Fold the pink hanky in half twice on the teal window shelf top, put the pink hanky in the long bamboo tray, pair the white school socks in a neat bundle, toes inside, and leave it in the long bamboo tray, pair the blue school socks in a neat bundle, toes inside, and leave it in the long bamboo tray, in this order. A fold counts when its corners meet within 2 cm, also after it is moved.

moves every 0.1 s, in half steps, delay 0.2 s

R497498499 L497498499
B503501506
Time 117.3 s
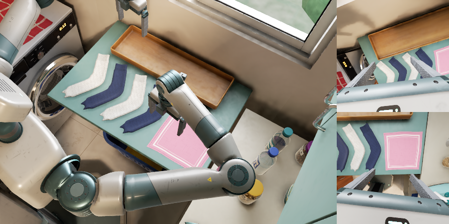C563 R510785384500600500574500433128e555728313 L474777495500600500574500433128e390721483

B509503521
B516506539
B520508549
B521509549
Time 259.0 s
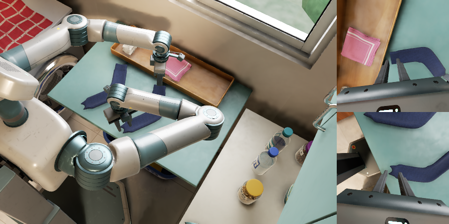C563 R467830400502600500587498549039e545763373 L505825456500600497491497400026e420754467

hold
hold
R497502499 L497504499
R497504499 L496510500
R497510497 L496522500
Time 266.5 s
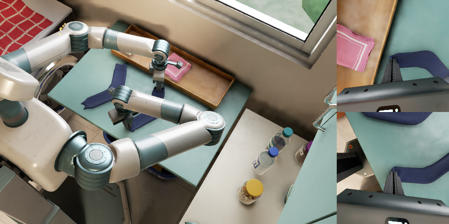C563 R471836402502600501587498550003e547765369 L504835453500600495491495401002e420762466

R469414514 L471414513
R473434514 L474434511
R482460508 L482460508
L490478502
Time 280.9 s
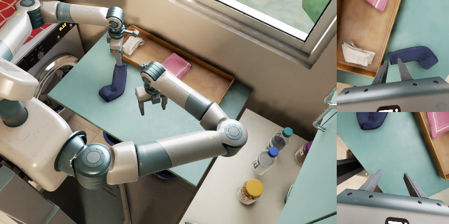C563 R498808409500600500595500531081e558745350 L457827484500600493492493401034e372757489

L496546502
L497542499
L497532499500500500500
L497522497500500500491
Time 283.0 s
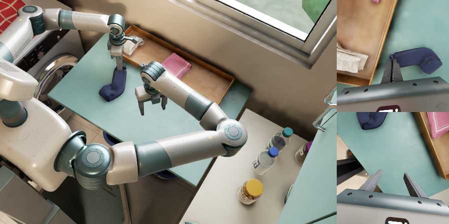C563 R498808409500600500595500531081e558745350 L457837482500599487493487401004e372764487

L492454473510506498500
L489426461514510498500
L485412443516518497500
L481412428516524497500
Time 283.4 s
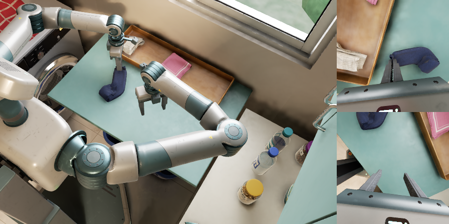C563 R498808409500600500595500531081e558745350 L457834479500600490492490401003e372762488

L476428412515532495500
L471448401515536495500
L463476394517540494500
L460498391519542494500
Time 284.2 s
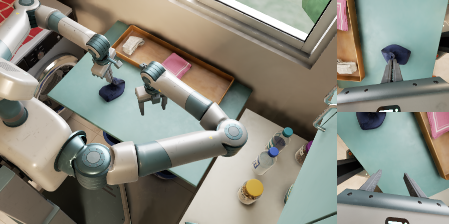C563 R498808409500600500595500531081e558745350 L448821452506599509458511410003e371755489

L475546454507520497500
L481534467505514498532
L487520482
hold
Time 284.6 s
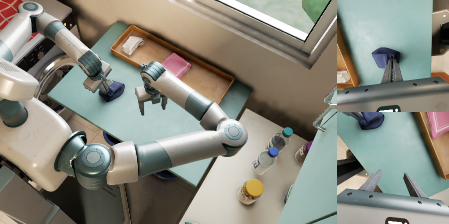C563 R498808409500600500595500531081e558745350 L443829442510599514446517418006e372761488

hold
L497500497
L495500494498500501500
L491500489497500503500
L487496482492500506500
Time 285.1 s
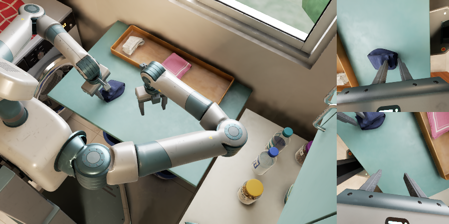C563 R498808409500600500595500531081e558745350 L442831441510598514445518419035e372762487

L483490477486500508500
L482480475483500510500
L483472477482500513500
L487470482485500511500
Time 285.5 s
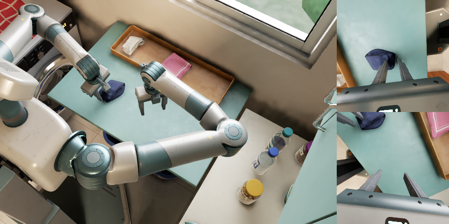C563 R498808409500600500595500531081e558745350 L440830438507599510444512418035e372762488

L492472488486500508500
L495480494492500506500
L497488497
hold
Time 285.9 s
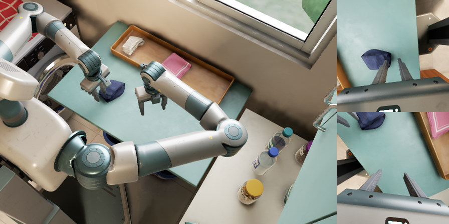C563 R498808409500600500595500531081e558745350 L439826436502600502444503417035e372760488

hold
hold
L502484505500472500515
L508470512500442500526
L514472520500418500500
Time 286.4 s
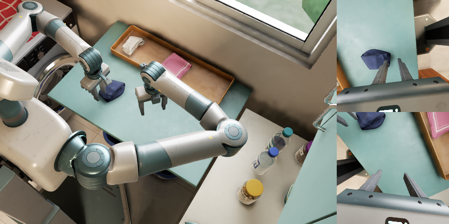C563 R498808409500600500595500531081e558745350 L439825435500600500444500417035e372759488

L516482526500408500512
L518494529500406500500
L520500530500404500511
L520502530500404500500
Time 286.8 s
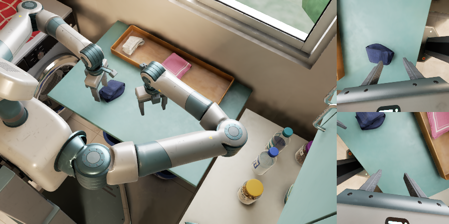C563 R498808409500600500595500531081e558745350 L441821439500600500483500401073e372759488

L522502530500404500512
L520502530502406499500
L520502530502406499512
L520502530501404497500e500512496
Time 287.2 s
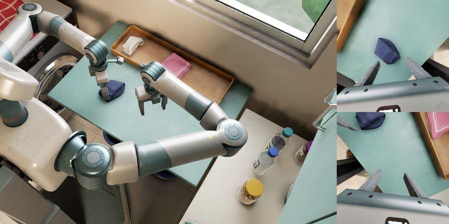C563 R498808409500600500595500531081e558745350 L444822444500600500535500406096e373762487

L519502529499410498500
L514502520500434500500
L508500512500462500500
hold
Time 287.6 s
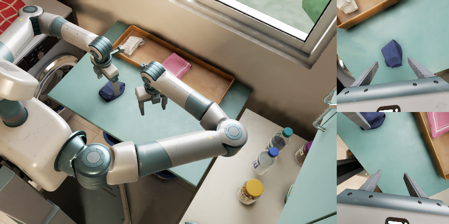C563 R498808409500600500595500531081e558745350 L448822448500600500576500435108e373764487

hold
hold
hold
L497508497
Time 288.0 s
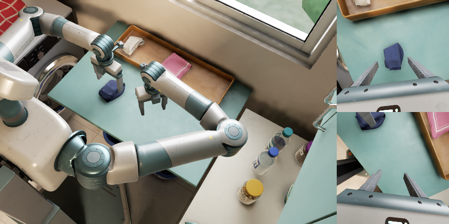C563 R498808409500600500595500531081e558745350 L449822450500600500583500444108e373764487

L496522495500500500497
L495540494
L496556491
L496564491
L498562495
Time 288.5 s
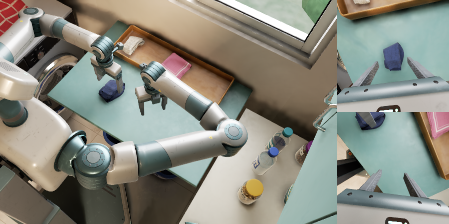C563 R498808409500600500595500531081e558745350 L448825449500600500583500444105e373766486

L497552497
L497536499
L499520498
hold
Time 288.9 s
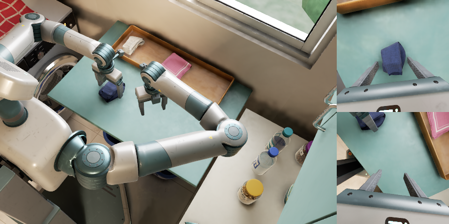C563 R498808409500600500595500531081e558745350 L448835448500600500583500444105e372772484

hold
L497500499502500499481
hold
hold
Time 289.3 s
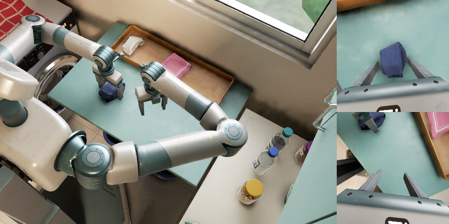C563 R498808409500600500595500531081e558745350 L448838448500600500583500444105e371773484

L497500499500500500500
hold
hold
hold
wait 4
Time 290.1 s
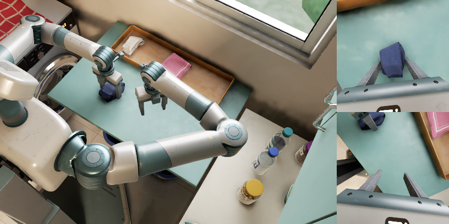C563 R498808409500600500595500531081e558745350 L448838448500600500583500444086e371773484

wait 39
L497500499500500500490
L497500499500500500490
L497500499500500500490
L497500499500500500490
hold
hold
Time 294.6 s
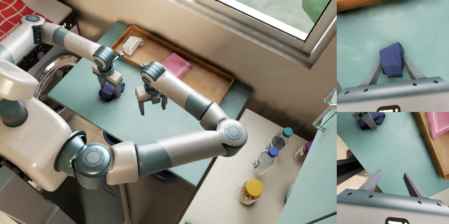C563 R498808409500600500595500531081e558745350 L448838448500600500583500444071e371773484

L497500499500500500490
L497500499500500500490
L497500499500500500490
hold
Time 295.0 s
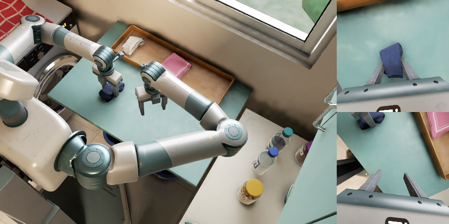C563 R498808409500600500595500531081e558745350 L448838448500600500583500444056e371773484

hold
hold
hold
hold
L500500500500500500490
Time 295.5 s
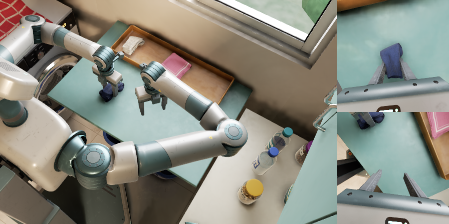C563 R498808409500600500595500531081e558745350 L448838448500600500583500444046e371773484

L499500498500500500490
L500500500500500500490
hold
hold
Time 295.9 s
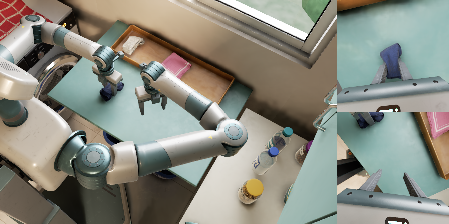C563 R498808409500600500595500531081e558745350 L448838448500600500583500444036e371773484

hold
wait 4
L497488499
L498476501
L505452506
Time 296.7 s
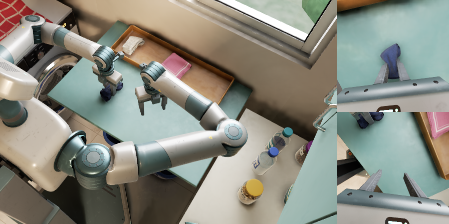C563 R498808409500600500595500531081e558745350 L448838448500600500583500444027e371773484

L513432514
L526418528
L532416538e524442515
L533430540
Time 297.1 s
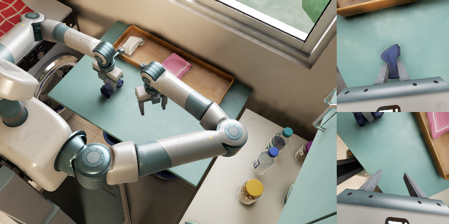C563 R498808409500600500595500531081e558745350 L450829450500600500583500444027e373769485

L528446533
L516468521
L507482510
hold
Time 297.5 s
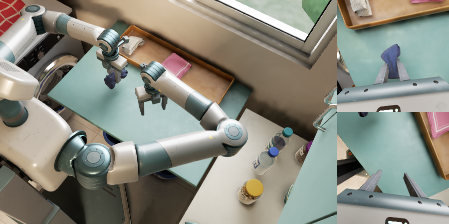C563 R498808409500600500595500531081e558745350 L455820456500600500583500444027e376762487

hold
hold
hold
L507498510502500499500
L520498524
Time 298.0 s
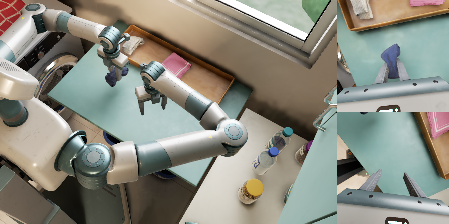C563 R498808409500600500595500531081e558745350 L455819457500600500583500444027e377761487

L539498548503498497500
L557496569503496497500
L572496586505496496500
L583496596506496495500
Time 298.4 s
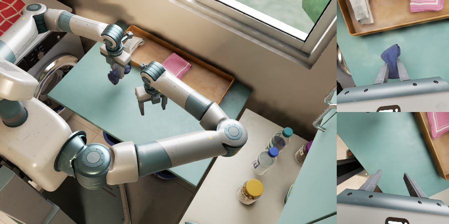C563 R498808409500600500595500531081e558745350 L460819463501600501583500444027e379760487

L588496603
L590494607506496495500e565474484
L590496607508496494500
L586500604508496494500
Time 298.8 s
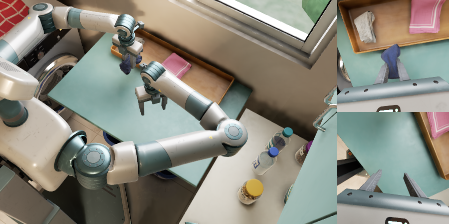C563 R498808409500600500595500531081e558745350 L474818478502600503584500446027e388757485

L580512595
L572526586507498497500
L555546568
L539562548
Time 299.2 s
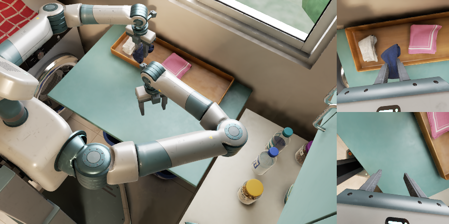C563 R498808409500600500595500531081e558745350 L486819492504600505585500447027e397755482

L522570530
L509568516
L502554505
L498540501501500497540
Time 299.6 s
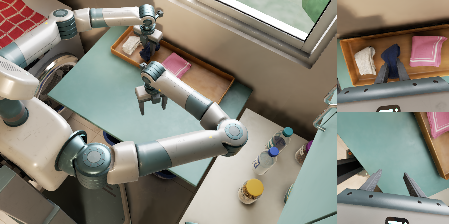C563 R498808409500600500595500531081e558745350 L493830500504600507585500448027e407758476

L498522501502500499540
L497510499500500500540
L499502498500500500529
hold
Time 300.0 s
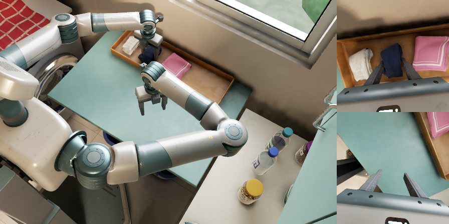C563 R498808409500600500595500531081e558745350 L493835501505600508585500448067e407761475

hold
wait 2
L495484498e503488503
L495466498
L492436497
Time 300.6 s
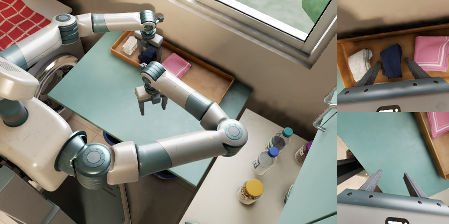C563 R498808409500600500595500531081e558745350 L493836501505600508585500448092e407761474

L486412493
R497498499499500498500 L468396482
L447394469
L424402458e423462543
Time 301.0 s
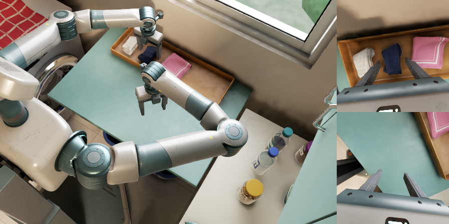C563 R498808409500600500595500531081e558745350 L493828500505600508585500448092e406757477

L405414449498500501503e410468545
R497498499500500500500 L387432443496500502500
L375448442495500502500
L367462444494500505500
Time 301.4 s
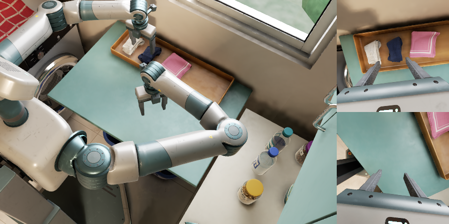C563 R498808409501600500595499531081e558745351 L483812495505600508585500448095e395751483

L362470446492500506503
L359476445492500506500
L358478448492500506500
L362478448492500506500e389496513
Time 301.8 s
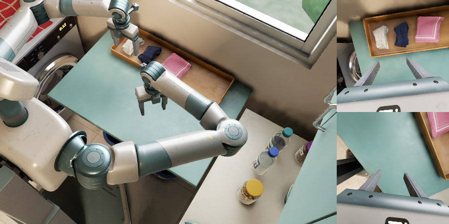C563 R498808409501600500595499531081e558745351 L461805485504600506585500448098e372750490

L370480451492500506500e399490508
L394482460
L422488469495500504503e440484503
L453492479e461486502
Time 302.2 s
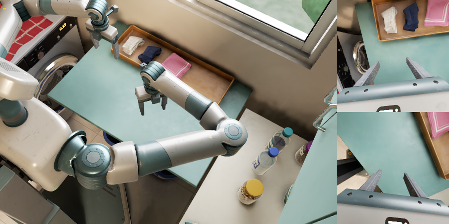C563 R498808409501600500595499531081e558745351 L443802478502600503585500448098e359749492

Le483490501
R499498498
L497500497498500501500
hold
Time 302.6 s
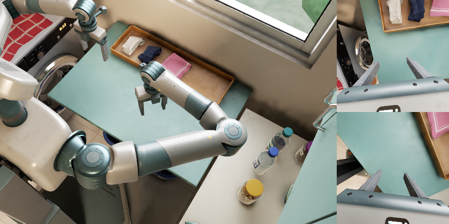C563 R498808409501600500595499531081e558745351 L433800475501600501585500448101e351747492

L497498499
hold
hold
hold
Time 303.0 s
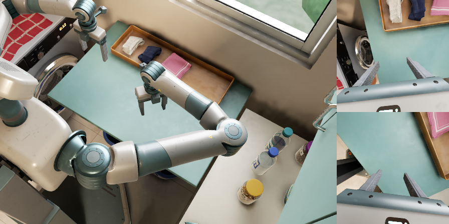C563 R498808409501600500595499531081e558745351 L433800475500600500585500448101e351747492

hold
hold
hold
hold
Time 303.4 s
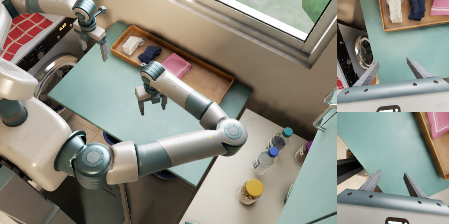C563 R498808409501600500595499531081e558745351 L433800475500600500585500448101e351747492

hold
hold
hold
hold
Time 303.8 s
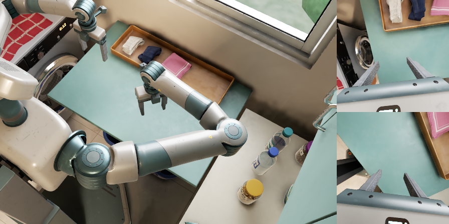C563 R498808409501600500595499531081e558745351 L433800475500600500585500448101e351747492

done
